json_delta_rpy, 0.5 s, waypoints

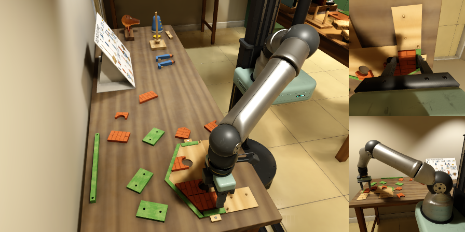R 540 -431 46, 0 0 -100, 100 1 0, 58. Base. Camera 926 -637 690, -76 16 -63, 21 98 0

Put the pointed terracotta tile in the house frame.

{"arm": {"position": {"x": -46.1, "y": -5.4, "z": 27.7}, "rotation": {"roll": 6.2, "pitch": 0.6, "yaw": 22.4}, "grip": 0.76}}
